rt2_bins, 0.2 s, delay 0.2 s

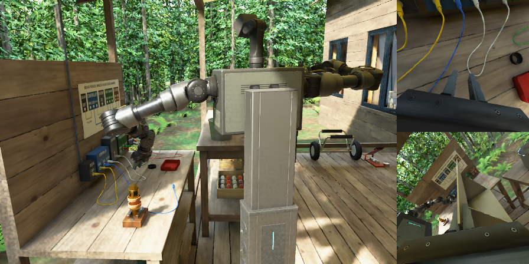R 483 -328 1365, 30 91 -29, 76 -42 -50, 3. L 404 563 933, 42 35 -84, 70 -71 6, 25. Base. Camera -1148 441 1471, 96 -15 -23, -16 -99 -3

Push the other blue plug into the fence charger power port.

0 128 128 128 128 128 128 255 106 100 125 131 129 99 196 128 128 128
